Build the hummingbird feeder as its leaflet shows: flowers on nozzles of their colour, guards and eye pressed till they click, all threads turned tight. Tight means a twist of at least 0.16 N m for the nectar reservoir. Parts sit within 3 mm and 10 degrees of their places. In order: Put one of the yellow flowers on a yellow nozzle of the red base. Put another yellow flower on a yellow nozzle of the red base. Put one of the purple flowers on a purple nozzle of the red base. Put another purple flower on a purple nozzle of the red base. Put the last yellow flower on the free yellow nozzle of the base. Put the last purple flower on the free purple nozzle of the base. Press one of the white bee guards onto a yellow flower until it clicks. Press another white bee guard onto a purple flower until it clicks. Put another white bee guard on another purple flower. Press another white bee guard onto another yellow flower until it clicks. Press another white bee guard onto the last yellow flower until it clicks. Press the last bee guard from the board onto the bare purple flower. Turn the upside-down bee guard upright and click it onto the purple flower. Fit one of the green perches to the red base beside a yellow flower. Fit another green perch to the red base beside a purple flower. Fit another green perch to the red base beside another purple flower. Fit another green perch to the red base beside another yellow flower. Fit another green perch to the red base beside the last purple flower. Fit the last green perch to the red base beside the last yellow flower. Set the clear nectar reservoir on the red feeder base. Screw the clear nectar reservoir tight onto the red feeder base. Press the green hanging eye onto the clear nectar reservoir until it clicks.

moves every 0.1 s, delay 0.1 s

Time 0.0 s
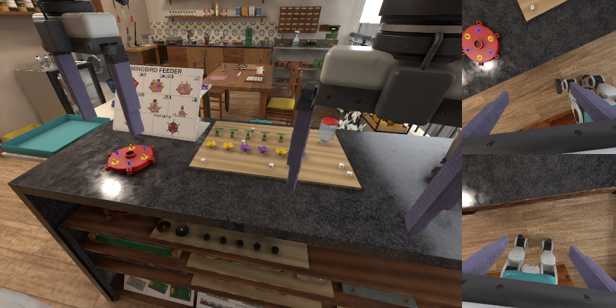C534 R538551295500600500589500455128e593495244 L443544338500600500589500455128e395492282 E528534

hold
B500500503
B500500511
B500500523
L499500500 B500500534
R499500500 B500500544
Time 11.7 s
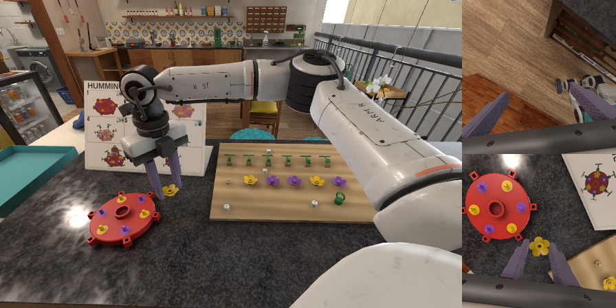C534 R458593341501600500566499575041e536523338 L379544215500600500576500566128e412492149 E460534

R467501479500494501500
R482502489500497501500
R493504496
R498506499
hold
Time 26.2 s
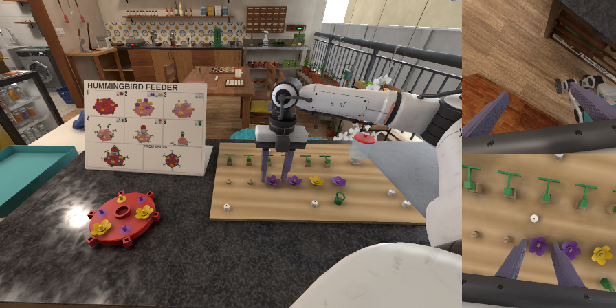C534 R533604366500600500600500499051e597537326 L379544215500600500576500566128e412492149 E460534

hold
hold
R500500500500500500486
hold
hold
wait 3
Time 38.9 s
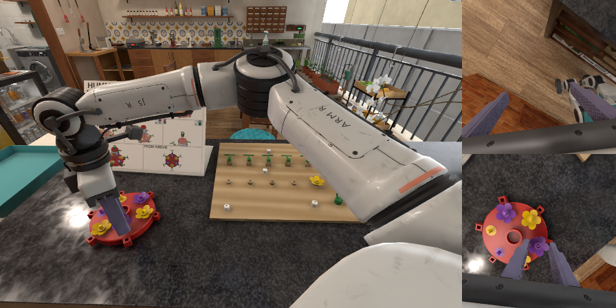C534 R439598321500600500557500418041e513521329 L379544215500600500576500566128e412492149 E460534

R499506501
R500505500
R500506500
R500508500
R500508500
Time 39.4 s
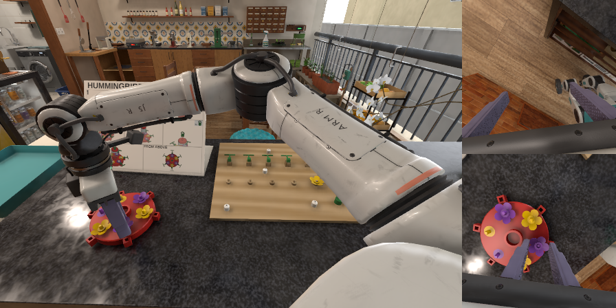C534 R439601321500600500557500418041e513523329 L379544215500600500576500566128e412492149 E460534

R500506500
R500504500
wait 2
R500501500500500500510
R500501500500500500504
hold
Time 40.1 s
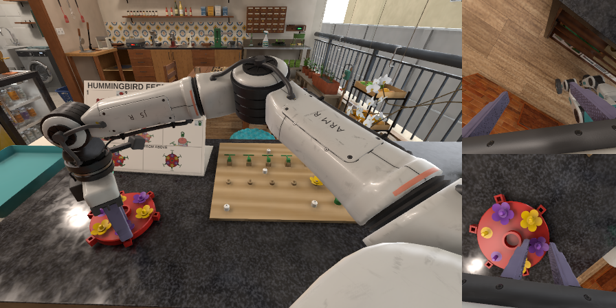C534 R439603321500600500557500418041e512524329 L379544215500600500576500566128e412492149 E460534

hold
hold
hold
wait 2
R500496500
R500491500
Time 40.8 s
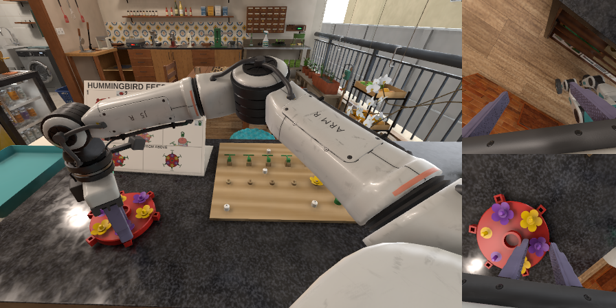C534 R439604321500600500557500418045e512524329 L379544215500600500576500566128e412492149 E460534

R501484500
R503479501
R512481505501499499506
R526490511501498498500
R539497518501497498500
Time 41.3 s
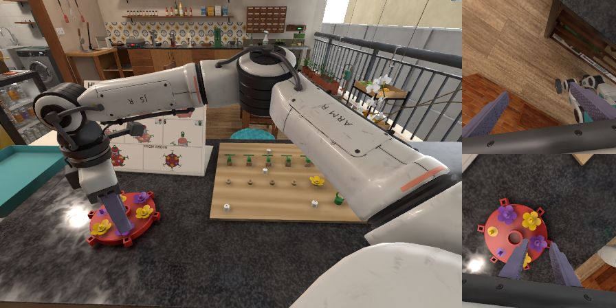C534 R441595322501600501558500418045e515520329 L379544215500600500576500566128e412492149 E460534

R551500522502496497500e544494515
R557500524502496497500e548494513
R558499524502496496500e550496510
R558500524502496496500e549500507
R558501523502496496500e550502504
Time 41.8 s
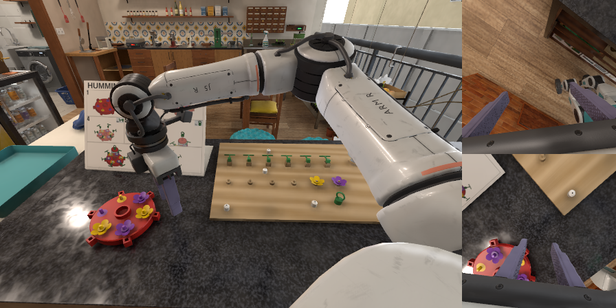C534 R468594334505600505563501423051e539518337 L379544215500600500576500566128e412492149 E460534

R559500522503496496500
R559500522503496496500
R559500521503496496500
R560500520503496496500
R560500520502496496500
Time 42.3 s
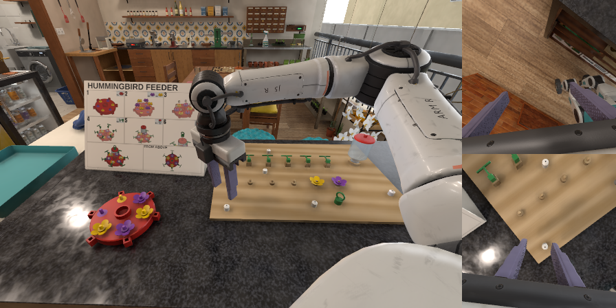C534 R500595346509599510569501428051e569521337 L379544215500600500576500566128e412492149 E460534

R560499519502496496500e549514482
R560499518503496496500
R560499518504496496500
R561500518503496496500
R561500517503496496500
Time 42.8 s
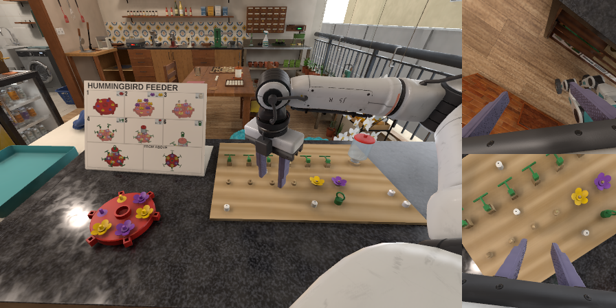C534 R533595357513598517575501434051e596532326 L379544215500600500576500566128e412492149 E460534

R559499516503496496500
R556499515503496496500
R546500512503497497500
R530502508e509517485
R516504505501500498500
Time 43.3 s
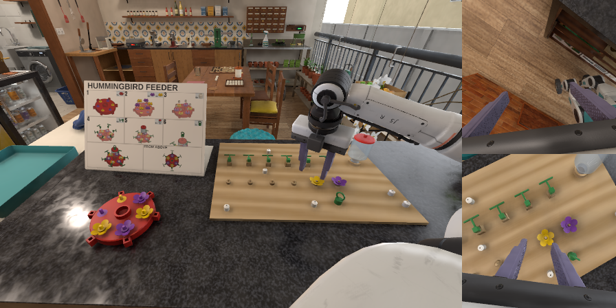C534 R563595365516596522580501440051e613548310 L379544215500600500576500566128e412492149 E460534

R506506503
R501507501
R500503500
hold
hold
